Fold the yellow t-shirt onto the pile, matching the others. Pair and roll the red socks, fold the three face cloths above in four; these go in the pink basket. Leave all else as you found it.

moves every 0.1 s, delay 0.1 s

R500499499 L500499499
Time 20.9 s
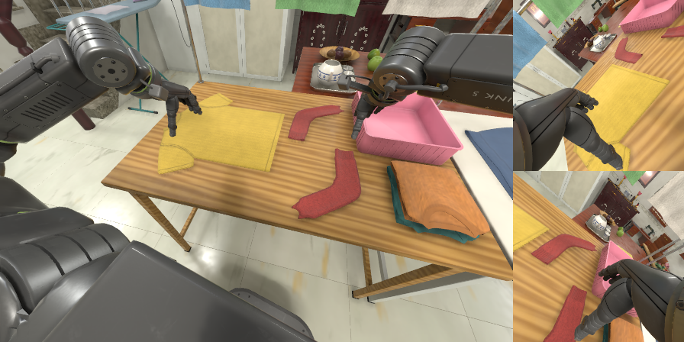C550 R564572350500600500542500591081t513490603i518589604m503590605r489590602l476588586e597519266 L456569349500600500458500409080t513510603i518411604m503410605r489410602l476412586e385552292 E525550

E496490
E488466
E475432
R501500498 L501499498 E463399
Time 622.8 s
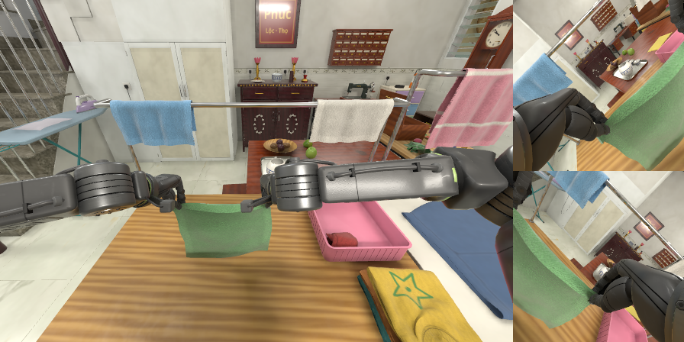C532 R506579341495597524483476596000t512533604i516547605m503545606r490540602l477541592e588534297 L451580340503597524487525404001t514470605i519457606m507456607r490462602l476460592e381541268 E500532

R501524501 L500524501499500501500
R501523511 L500523511499500501500
R501521522499500500500 L501521522
R501520529 L501519529499501500500
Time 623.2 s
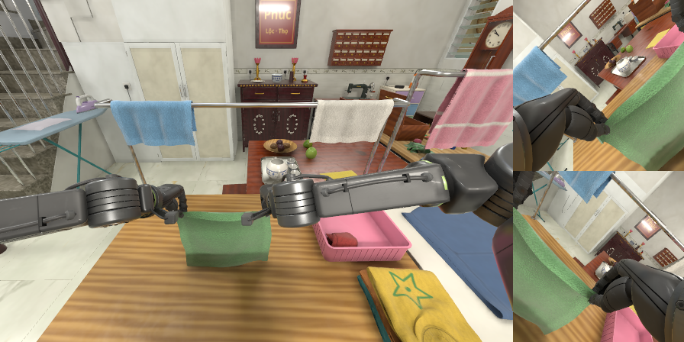C532 R506587341496597523482476596000t512533604i516547605m503545606r490540602l477541592e587535298 L451587341503597523487523404001t514470605i519457606m507456607r490462602l476460592e381543269 E500532

R501519531499500500500 L501520531498500500500e513501521
R501520530499500500500 L500520530e513501520
R501520528499500500500 L500521528499500500500
R501522527499500500500 L500521527499500501500
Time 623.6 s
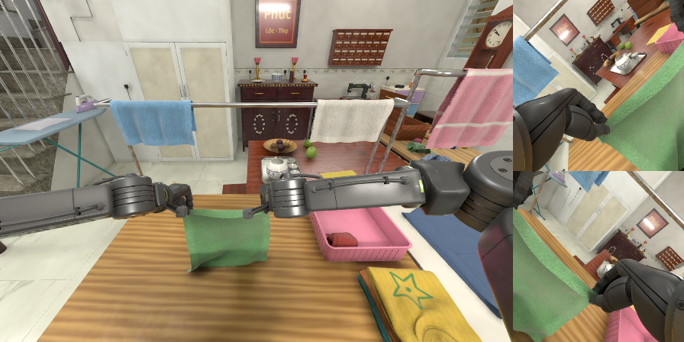C532 R506593351496598522482478596000t512533604i516547605m503545606r490540602l477541592e585539300 L451593351503598521487521403001t514470605i519457606m507456607r490462602l476460592e384544274 E500532

R501522526499500500500e490511507 L501522526
R501523526498500500500e487512508 L501523525498500501500
R500523526 L500523525
R501523525 L500522525499500500500
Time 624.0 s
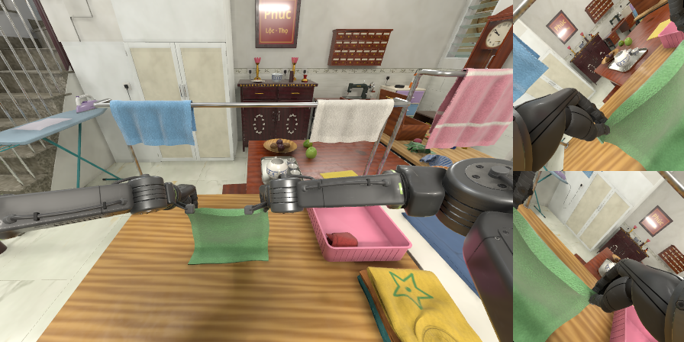C532 R506600359496598520482480596000t512533604i516547605m503545606r490540602l477541592e582543302 L451601359502598519487519403001t514470605i519457606m507456607r490462602l476460592e388545280 E500532

R500523525499500500500 L500523525499500500500
R501523525499500500500 L501523525499500500500
R501523525498500500500 L501523525499500500500
R501523525 L501523525499500500500
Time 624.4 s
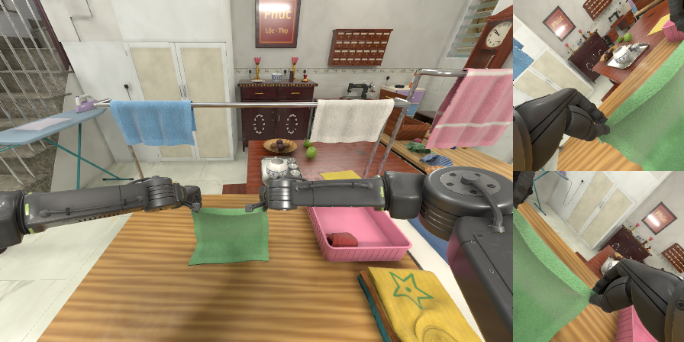C532 R506608367496598518482482597000t512533604i516547605m503545606r490540602l477541592e579548304 L451608367502598518487518402001t514470605i519457606m507456607r490462602l476460592e392548285 E500532

R501523525499500500500 L500523525499500500500
R500523524499500500500 L500523524499500500500e520508518
R501520520 L500520520499500501500e519506516
R501516516e485509504 L500515516e516507514
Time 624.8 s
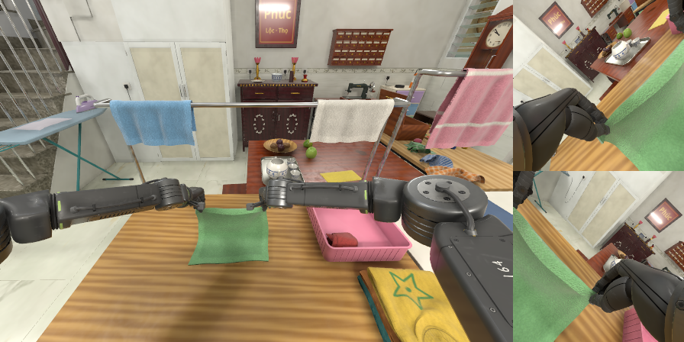C532 R506615375497599516482484597000t512533604i516547605m503545606r490540602l477541592e574553306 L451616375503599516487516402001t514470605i519457606m507456607r490462602l476460592e398551290 E500532

R501510509e490506503 L501509509e510505508
R500504504500500500500 L501504504500500500500
hold
hold
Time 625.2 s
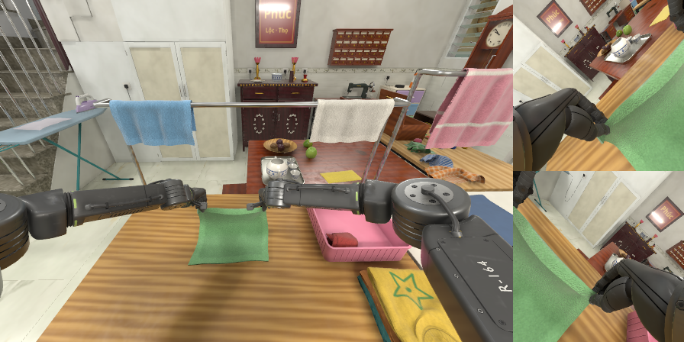C532 R506619378497599516482484597000t512533604i516547605m503545606r490540602l477541592e571555307 L451619378502599515487515402001t514470605i519457606m507456607r490462602l476460592e401553293 E500532

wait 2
R501501497 L500501496
R501504495499500499500 L500503493499499501500
R501507491498500499500 L500506488498499501500
R501510488497499499500 L500509484497498501500
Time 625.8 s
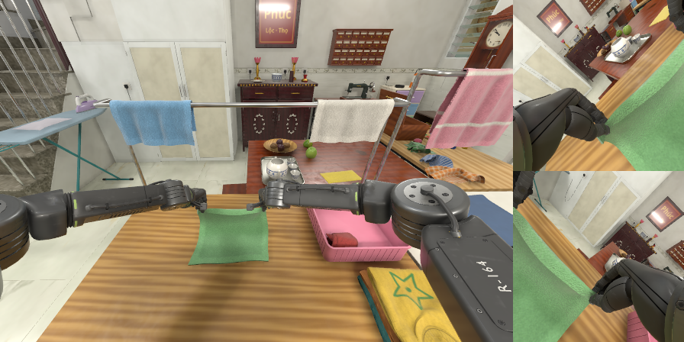C532 R506619378497599515482484597000t512533604i516547605m503545606r490540602l477541592e571555307 L450619378502599515487515402001t514470605i519457606m507456607r490462602l476460592e401553293 E500532

R501512486496499499500 L499511482497498500500
R500513485496499499500 L499512481496498500500
R500513484495499499500 L499513481496499500500
R499514484495499499500 L499514481495499501500
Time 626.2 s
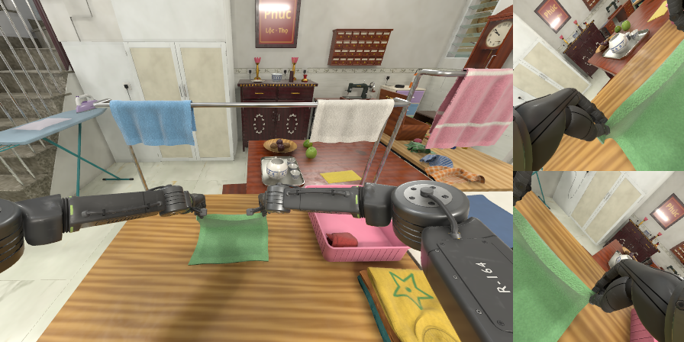C532 R506623375498599512481488597000t512533604i516547605m503544606r490540602l477541592e572557307 L450623373501599512489512401001t514470605i519457606m507456607r490462602l476460592e399554292 E500532

R499514483495499499500 L498514481494499501500
R498514484495499499500 L499514481494499501500
R499514484494499499500 L499514482494499501500
R499514484494499499500 L499514482494499501500
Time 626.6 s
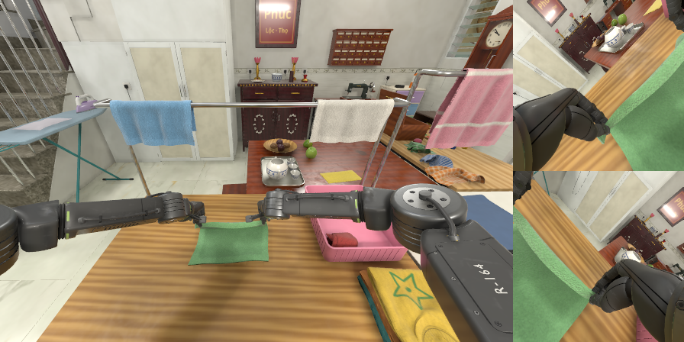C532 R505627370499600507480493598000t512533604i516547605m503544606r490540602l477541592e572558307 L450627367501600507490507401001t514470605i519457606m507456607r490462602l476460592e398555291 E500532

R499515483494499499500e496502501 L499514482494499501500
R499515483494499499500e496502501 L499515482494499501500
R499515483494499499500e496503501 L499515483494499501500
R499515484494499499500t505531483e498505500 L499515483494499500500
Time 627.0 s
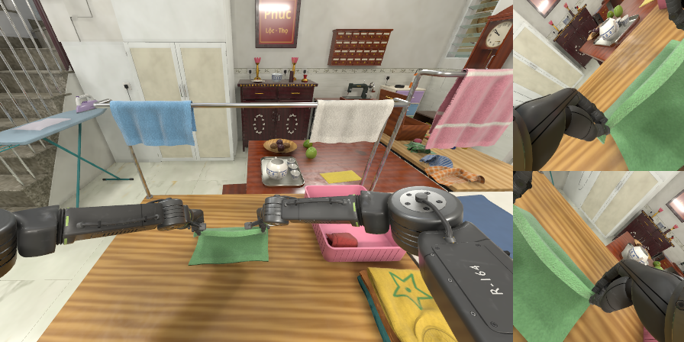C532 R505632365500600500479500598000t512533604i516547605m503544606r490540602l477541592e571560307 L449632362500600500491500400001t514470605i519457606m507456606r490462602l476460592e397557290 E500532

R500513486495499499500e499507500 L500512486495499500500
R500510488496499499500 L500510488495499500500e502501502
Rm501489495
hold
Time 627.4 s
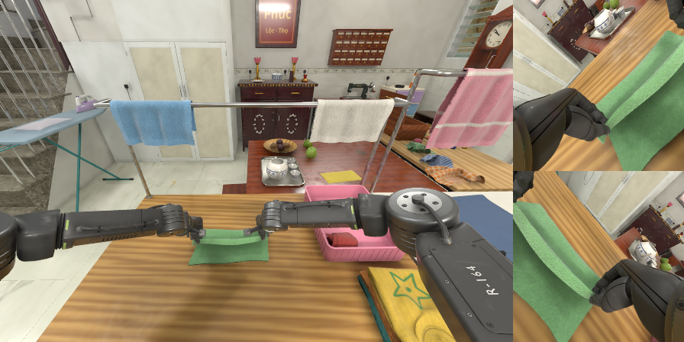C532 R504636360501600495478506597000t512533604i516547605m503544606r490540602l477541592e571561307 L449636357500600494492494400001t514470605i519457606m507456606r490462602l476460592e397558290 E500532

hold
Ri501484493
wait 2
R500500497498500500500r500499500 L500500497499500501500
R500501494497500499500 L500501495498500501500
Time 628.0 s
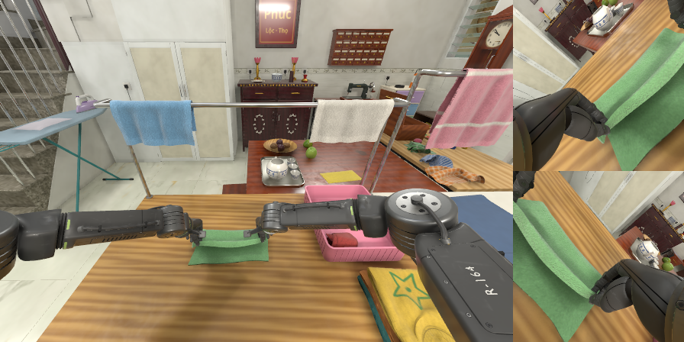C532 R504637360502600493477507597000t512533604i517547605m503544606r490540602l477541592e571561307 L449637356500600493492493401001t514470605i519457606m507456606r490462602l476460592e397557290 E500532

R500503491495500499500 L500503492496501501500
R500504489494500499500 L500504489494501501500
R500505488493500498500 L500505488493501501500
R500506487492500498500 L501506487493500501500
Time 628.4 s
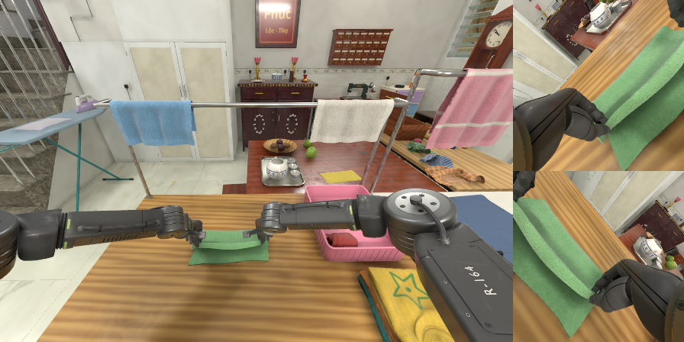C532 R504638358503599489478511597000t513533604i517547605m503544606r490539602l477541592e571561307 L449638355499599489492489401001t514470605i519457606m507456606r490462602l476460592e397557290 E500532

R500506486493500498500 L501507487493500500500
R500507487494500499500 L501507487494500500500
R501506488 L500506488
R501505490497500500500 L500504490497500501500
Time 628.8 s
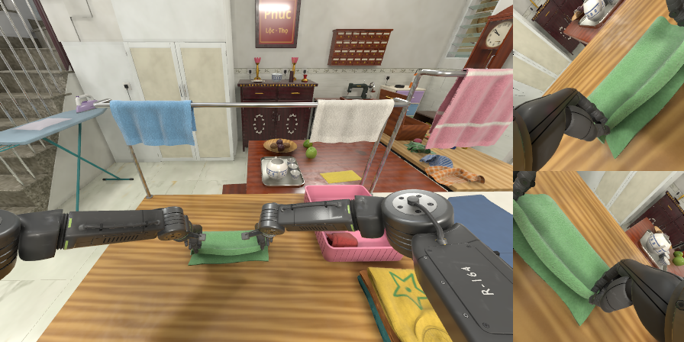C532 R504640354504598482478519596000t513533604i517547605m503544606r490539602l477541592e570562307 L449640351498598482492482402001t514470606i519457606m507456606r490462602l476460592e397557291 E500532

hold
L501501496
hold
hold
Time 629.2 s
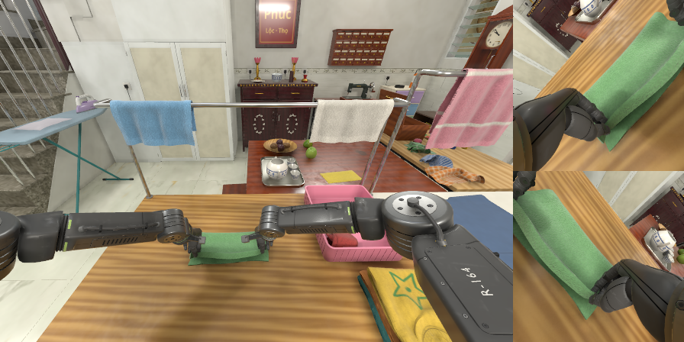C532 R504641351504598479478521595000t513533604i517547605m503544606r490539602l477541592e570562307 L449641349498598480492479402001t514470606i519457606m507456606r490462602l476460592e397558290 E500532

hold
Rr500501500 L500499499i497518491
R501499499501500500500t503520490i500492496m501498497r499507501l498506501 L500498499501500499500t501476489i498509496m496504496r499493501l498494501
R501498499502500500500t501497499i501508500m500513500r499520502l497516502 L500498499502500499500t499499497i499490500m496489499r498482501l498481502
R501497499t500480501i501518501m500524501r499526501l500526500 L500497499t499517500i500477500m497478500r499472501l500475500
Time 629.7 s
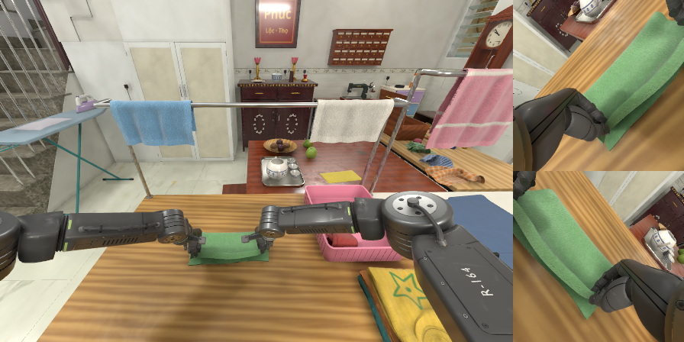C532 R504641351505598480478521595000t513534604i517548605m503545605r489543603l476544593e570562307 L449641348498598480492480402001t513470605i518456606m505455606r489458603l475457592e397558290 E500532

R501497499503500500500t499475501i501519501m500520500r500518499 L500497499502500500500t500522500i499479500m499480500r501480500
R500497499i500515500m501513499r501508498 L501496499503500500500i500483499r502491499
R500497499503500501500t500491500i500506500r501506499l501505499 L501496499t500508499i500493499m500494499r501495498l502493499
R500497498503500501500t500498500 L501496498503500499500r500496499
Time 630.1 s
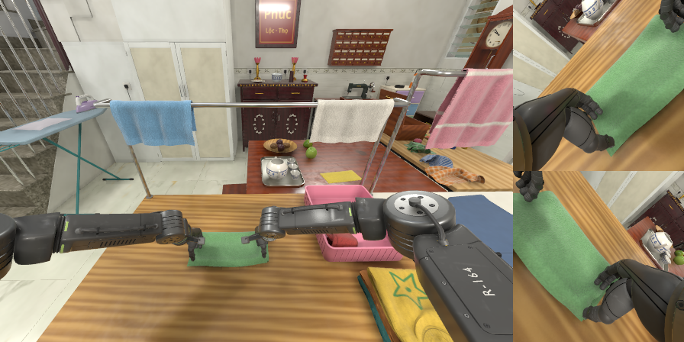C532 R504641351505598482478518596043t512511605i518567606m503567605r489564602l477568592e571562307 L449641349498598482492482402042t513489605i518433606m503434605r489436603l476434592e396558290 E500532

R501497498r500503500
R501497499503500501500 L500497498503500499500
R501497499 L500497499i500501500
R501497499502499500500 L501497499502500500500
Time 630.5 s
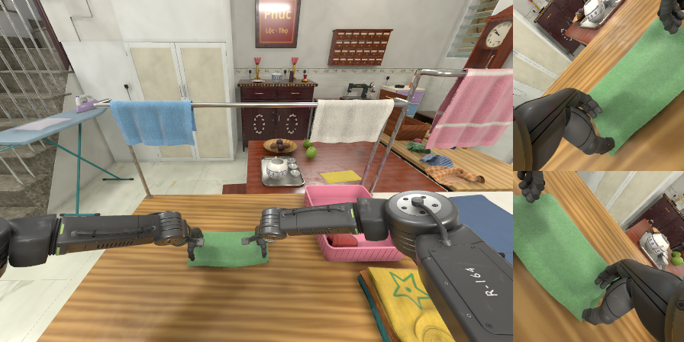C532 R504640351504599485478515596045t512511605i518568606m504568605r489568602l477569592e572562307 L449640348499599485492485402044t513489604i518432605m503432605r489432602l477430592e395558289 E500532

L501498499
R501499499501500500500
R500499499
hold
hold
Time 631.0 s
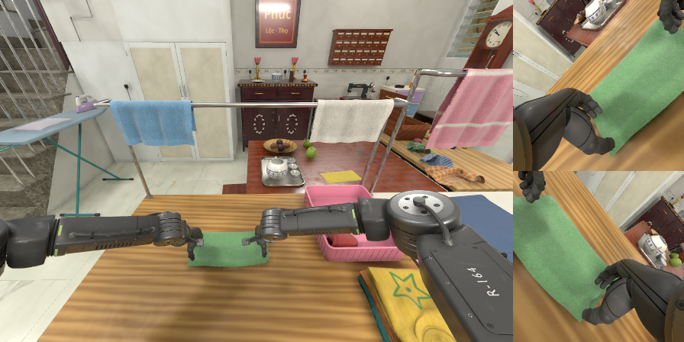C532 R504640351504599487477514596045t512511605i518568606m504568605r489568602l477569592e572562307 L449639348499599486491486401044t513489604i518433605m503432605r489432602l477430592e395558288 E500532

hold
R501494498502500501500 L500493499502502500500
R502488496504500501500 L499487500505505500500e494494495
R504480494508500502500 L497480501508509499500e490491490
R505477492510499503500 L496477501510513499500
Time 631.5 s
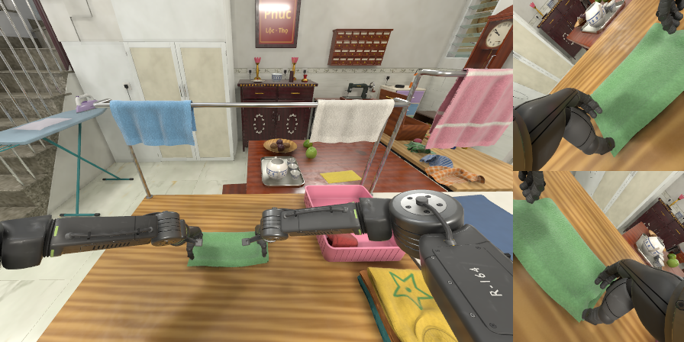C532 R504638351503599489477512597045t512511605i518568606m504568605r489568602l477569592e573561306 L448638349499599489489489401044t513489604i518433605m503432605r489432602l477430592e394558287 E500532

R507478492510499503500 L495479501510516498500
R508483491509498502500 L493483503509518497500
R511487492508498502500 L492487503507520497500
R512489491507498502500e518495494 L490490504506520497500
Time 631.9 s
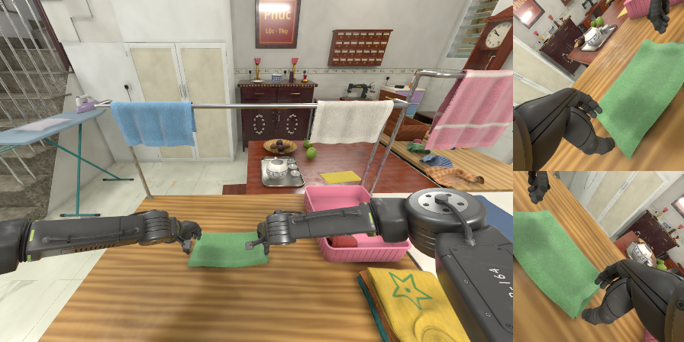C532 R506632349500600499476501597045t512511605i518568606m504568605r489568602l477569592e578559305 L447632350500600499472499404044t513489604i518433605m503432605r489432602l477430592e390555283 E500532

R514491491507498502500e519497493 L491491504505521497500e491500489
R515492490507498502500e519497491 L490492504505520497500e491501488
R516493490507498502500 L490493504506520497500e493504491
R516494490507498502500 L491494503506520497500e495504493
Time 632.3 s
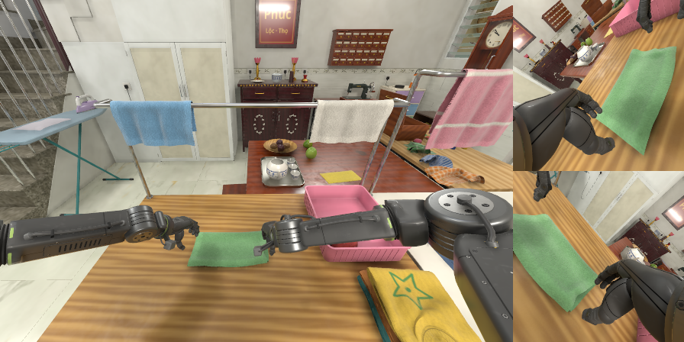C532 R510629347498600507474493596045t512511605i518568606m504568605r489568602l477569592e584557303 L444629351504600503452505412044t513489604i518433605m503432605r489432602l477430592e386554279 E500532

R516494490507499502500 L492495504506520497500e497505496
R516494490507499502500 L493496504506520497500
R515494490507498502500 L494497504505521498500
R514494490506498502500 L496498504504521498500
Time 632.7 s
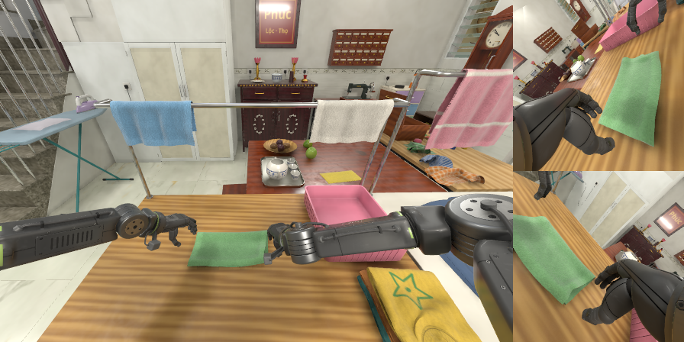C532 R515627345496599515473485595045t512511605i518568606m504568605r489568602l477569592e591557300 L441628353508599508435511425044t513489604i518433605m503432605r489432602l477430592e384556277 E500532

R514493490506498502500 L497499504503521498500
R514493490506498502500 L498499504502522498500
R514493489506497502500 L499500504501522498500
R513494489506497502500 L499501504501522499500
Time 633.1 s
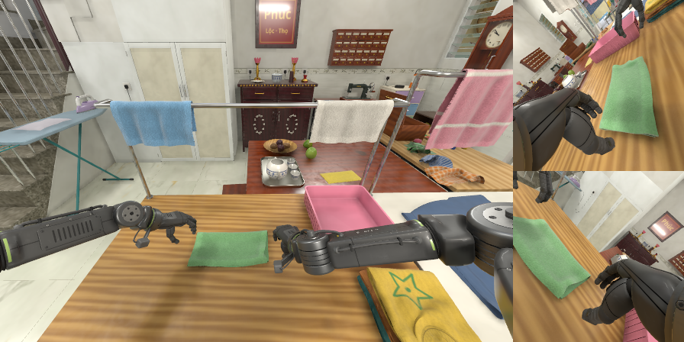C532 R519625342493598521471478593045t512511605i518568606m504568605r489568602l477569592e597558296 L440628355512599508420514442044t513489604i518433605m503432605r489432602l477430592e384562276 E500532

R513494489506497502500 L499502504501522499500
R513494489506498502500 L499502503501521498500
R513494489505498502500 L500503503501521498500
R512494490505498502500 L500503503501521498500
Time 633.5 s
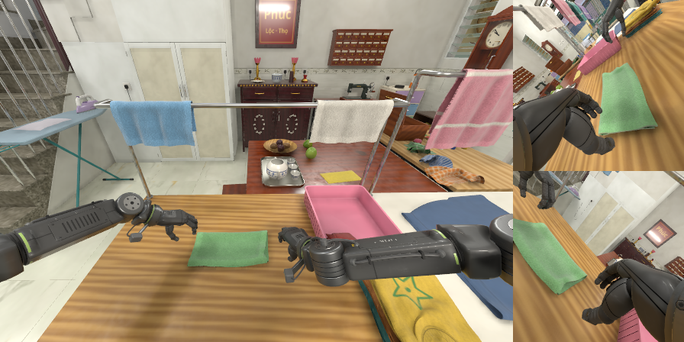C532 R523623339491596527469471591045t512511605i518568606m504568605r489568602l477569592e603560291 L439629356515599506409516462044t513489604i518433605m503432605r489432602l477430592e387567280 E500532

R510495491505498502500 L500503503501518499500
R509496492 L500503502501515499500
hold
R503498496501499500500
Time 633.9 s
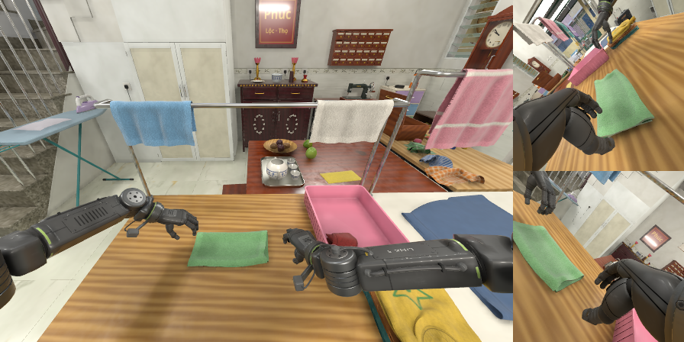C532 R526622337488594531468467589045t512511605i518568606m504568605r489568602l477569592e607561287 L439630357517598504404518480044t513489604i518433605m503432605r489432602l477430592e392570284 E500532

hold
hold
hold
R502500498 L508499499500501502500t500497500i500503500m500503500r500503500l500502500e504495506
R503500496501499501500e501499498 L518498499500502503500t500495500i500502500m500501500l500503500
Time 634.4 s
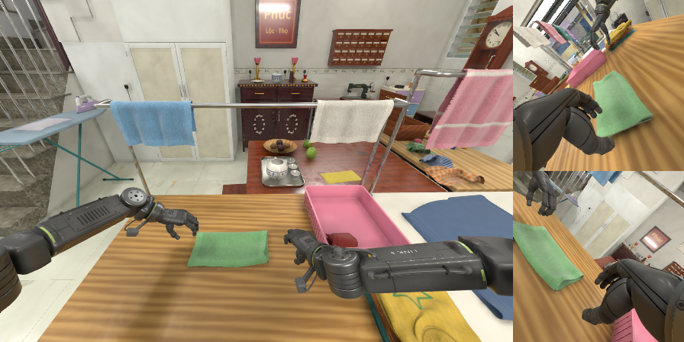C532 R526622336488594532467466588045t512511605i518568606m504568605r489568602l477569592e608561286 L439630357518598503403518482044t513489604i518433605m503432605r489432602l477430592e393571285 E500532

R505501494 L531497499499503504500t500488499i500506500m500503500
R507501492502498501500 L541497500499504505500t500498500i500501500m500501500
R508502491502497501500 L548497499499505506500t500492499i500505499m500503499
R509502491 L552497500500505506500t500505501i500498500m500501500
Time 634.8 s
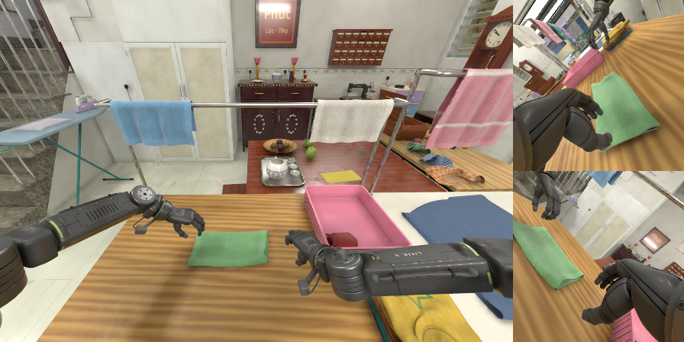C532 R527622335487594533466465587045t512511605i518568606m504568605r489568602l477569592e610560284 L447630357514599502402514485033t513481604i518437605m503435605r489435602l477433592e395569288 E500532

R509502491502497500500 L553498499500505506500e527493523
R509502491502497500500 L553499499499505506500m500499501
R509502492502496500500 L553499499499504506500
R509502492501496501500 L553500499499504506500
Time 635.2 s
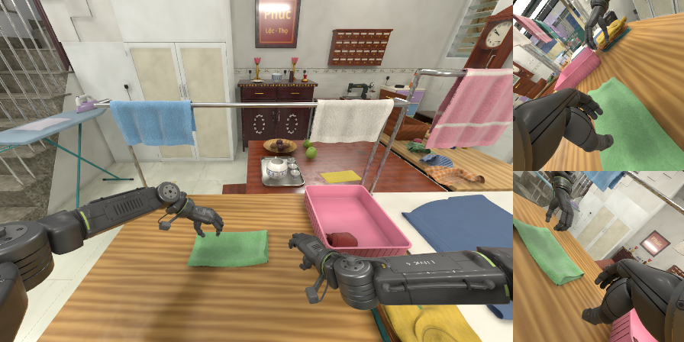C532 R530622333486593534464463586045t512511605i518568606m504568605r489568602l477569592e613561281 L462629358508600501401508490037t513485605i518436605m503436605r489435602l477433592e403567294 E500532

R510502493501496501500 L554501499500503506500
R510502493501497501500 L555502499500503507500e541494521
R511502493502497501500 L556503499500502507500e545495521
R511503494502497501500 L555505499500502507500e548494519
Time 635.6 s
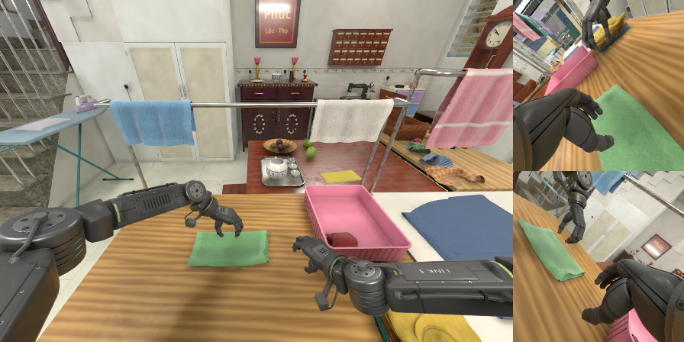C532 R532623331484592535461462583045t512511605i518568606m504568605r489568602l477569592e616562276 L478630358501600500400501494038t513486605i518435605m503435605r489435602l477433592e413565301 E500532

R509502495502496501500 L552507499500502507500
R507502496 L548510499501502507500
R504501497501497501500 L542517499501501507500
L537524499500500506500
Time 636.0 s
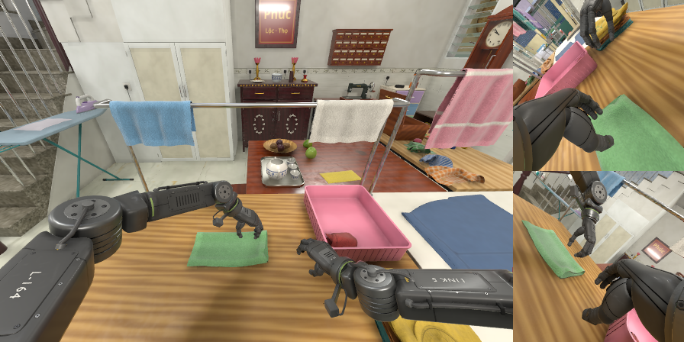C532 R535624329481591536458460581045t512511605i518568606m504568605r489568602l477569592e618563272 L494632358493600499400493496038t513486605i518435605m503435605r489435602l477433592e428564307 E500532

L529527499500500505500
L521527498500500504500
L512519498
hold
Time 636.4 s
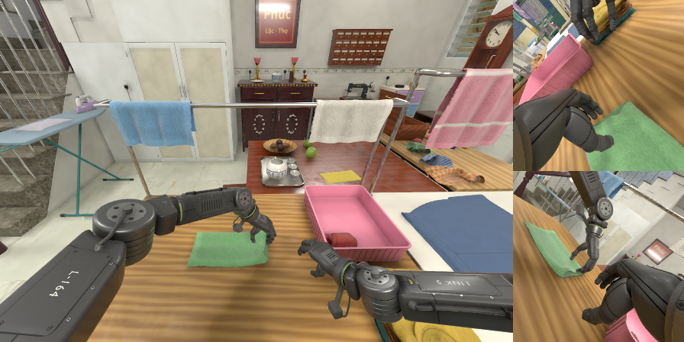C532 R536624329480591536457459580045t512511605i518568606m504568605r489568602l477569592e619563270 L504640358487599499401487496038t513486605i518435605m503435605r489435602l477433592e440569308 E500532

hold
hold
R499499499
hold
hold
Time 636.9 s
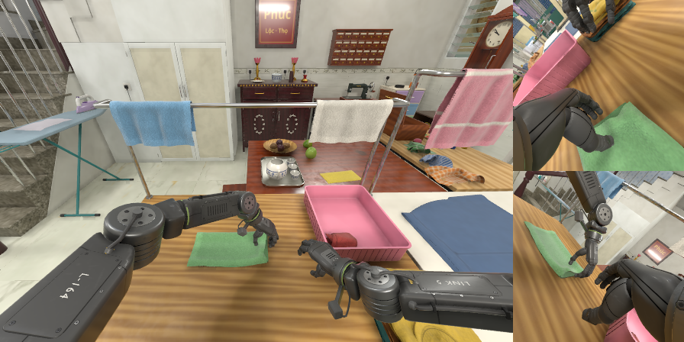C532 R536624329480591536457459580045t512511605i518568606m504568605r489568602l477569592e619563270 L506643358486599499401486496038t513486605i518435605m503435605r489435602l477433592e442570308 E500532

hold
R498499499 L498499499
L497499499
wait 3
L499499499
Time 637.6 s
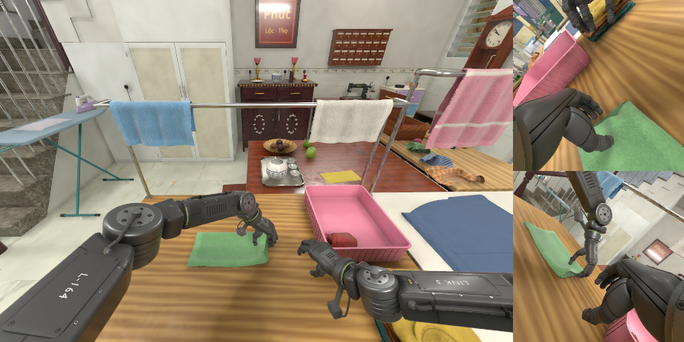C532 R536624329480591536457459580045t512511605i518568606m504568605r489568602l477569592e619563270 L505643358486599499401486496038t513486605i518435605m503435605r489435602l477433592e442570308 E500532

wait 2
L500501499500500501500
L500503499
L500505499500500502500
L500506499
L500506499500500502500
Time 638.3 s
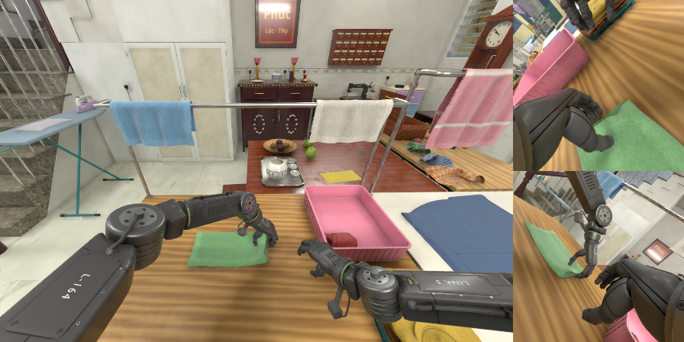C532 R536624329480591536457459580045t512511605i518568606m504568605r489568602l477569592e619563270 L506644358484599499401484496038t513486605i518435605m503435605r489435602l477433592e443571308 E500532

L501505499
hold
L500501499501500501500
L499500499
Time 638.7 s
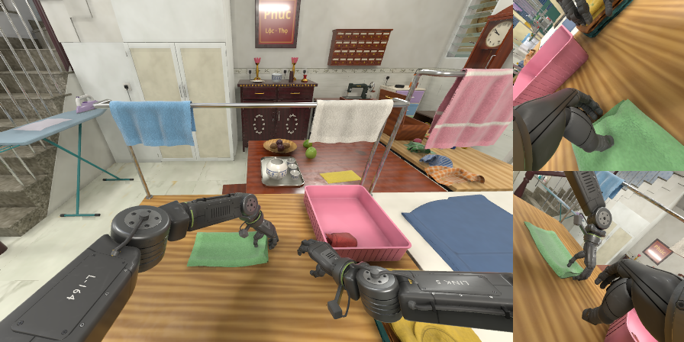C532 R536624329480591536457459580045t512511605i518568606m504568605r489568602l477569592e619563270 L506646358483599499402483496038t513486605i518435605m503435605r489435602l477433592e445572308 E500532

hold
hold
hold
Lt500495500i500504500m500505500r500505500l500504500
L497499499t500494500i500505500
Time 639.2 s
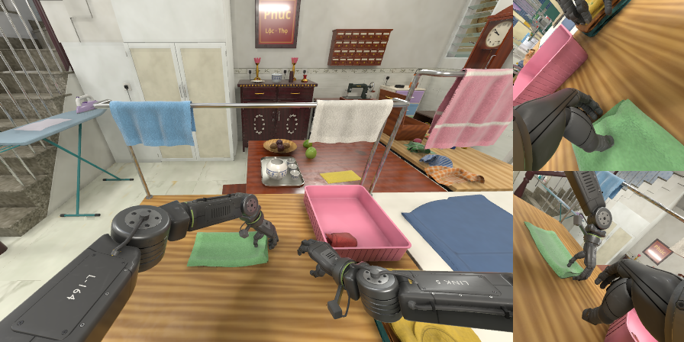C532 R536624329480591536457459580045t512511605i518568606m504568605r489568602l477569592e619563271 L506646358482598500402482496038t513486605i518435605m503435605r489435602l477433592e445572308 E500532

L496499499t500494500m500505500r500505500l500504500
L495499498t500494500i500505500m500505500r500505500l500504500
L495500498i500504500m500505500r500505500l500505500
L495501498t500495500i500505500m500506500r500505500
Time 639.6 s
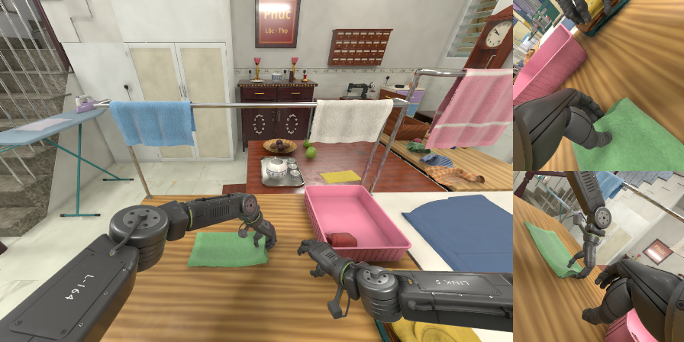C532 R536624329480591536457459580045t512511605i518568606m504568605r489568602l477569592e619563270 L505646358482598500402482496025t513480605i518441605m503442606r489442602l477439592e444572308 E500532

L495501499t500495500i500505500m500506500r500505500l500505500
L494502499t500495500i500505500m500506500r500505500l500505500
L494501499t500494500i500505500m500506500r500505500l500505500
L494501499t500493500i500506500m500506500r500505500l500505500
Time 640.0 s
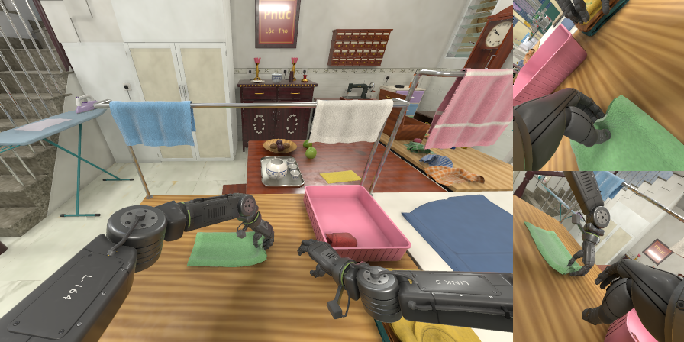C532 R536624329480591536457459580045t512511605i518568606m504568605r489568602l477569592e619563271 L504646358482598500402482496016t512476605i518446606m503449606r489448602l477445592e443572308 E500532

L494501499t500493499i500506499m500506499r500505500l500505500
L494500499t501492499i500507499m500507499r500506500l500505500
L495501498t501497499i500506499m500507499r500506500l500506500
Li500505500r500506499l500506500
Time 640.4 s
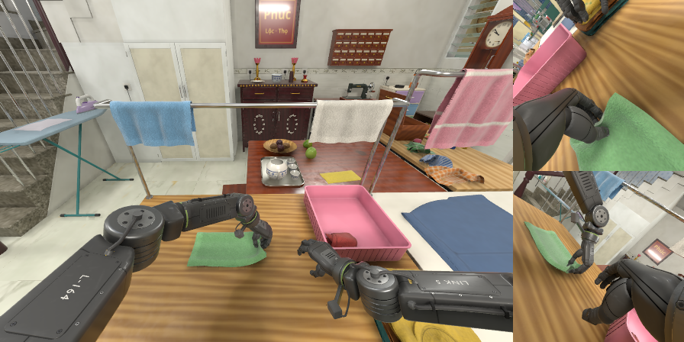C532 R536624329480591536457459580045t512511605i518568606m504568605r489568602l477569592e619563271 L502646358482598500402482496006t512472605i518451605m503454606r489453603l477451592e442572308 E500532

L497501498i500506500m500507499r500507499l500506500
Li500506499m500507499r501506499l500506500
Li500507498
Lt501490498i499505499m501504498
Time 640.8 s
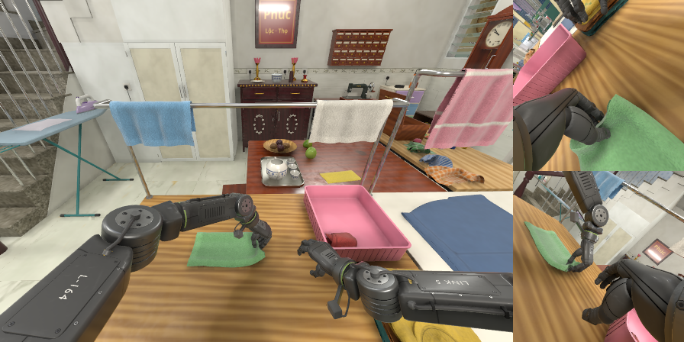C532 R535624329480591536457459580045t512511605i518568606m504568605r489568602l477569592e619563271 L502646358482598500402482496005t512475606i518456606m502459607r489459602l476459592e441571308 E500532

L498502499t502477493i498510496m502506496
Lt504466485i497517492m502509494
Lt505462481i498519490m502512493
Lm501512493
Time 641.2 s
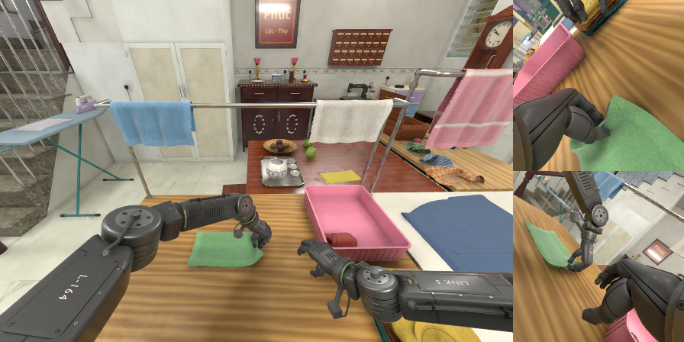C532 R536624329480591536457459580045t512511605i518568606m504568605r489568602l477569592e619563271 L502646358482598500402482496003t513473605i518458606m504458607r490460603l477460592e441572308 E500532

Li497519491
hold
hold
Li497519490m502513493
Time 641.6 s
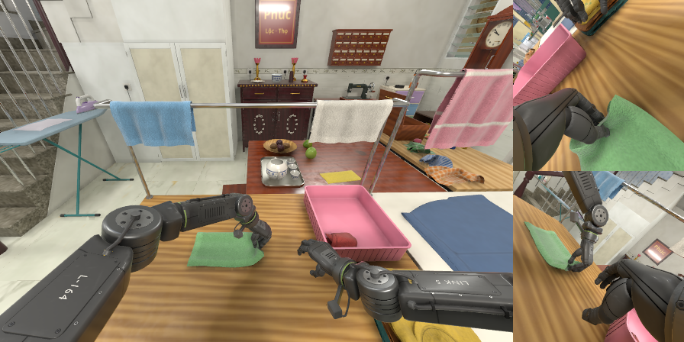C532 R536624329480591536457459580045t512511605i518568606m504568605r489568602l477569592e619563271 L502646358482598500402482496002t513473605i518458606m503459607r490460603l477460592e441572308 E500532

hold
L498501499
L497499499500500499500
L495496499500500497500
L492493498500500496500t504464482
L490490498500500495500
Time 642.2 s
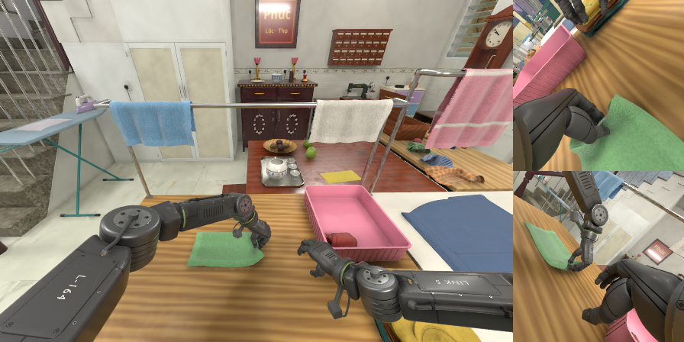C532 R535624329480591536457459580045t512511605i518568606m504568605r489568602l477569592e619563271 L501645358484599500401484496001t513472605i519457606m503458607r490460603l477460592e440571308 E500532

L489488498500500494500
L489487499500500494500
L489487499500500494500
L490488499500500494500i497520490
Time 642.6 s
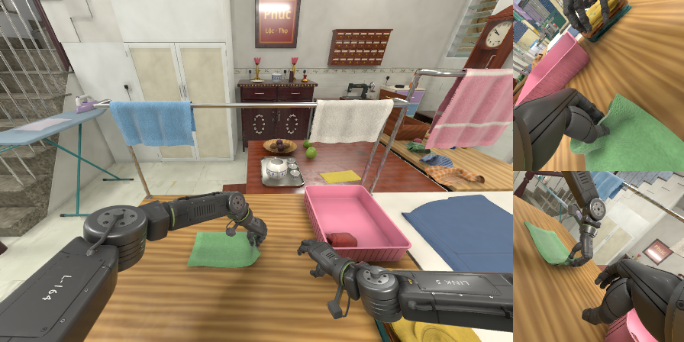C532 R536624329480591536457459580045t512511605i518568606m504568605r489568602l477569592e619563270 L498642358489599500401489496001t513471605i519457606m503458607r490460603l477460592e435571307 E500532

L491490499
L493492499500500496500
hold
hold
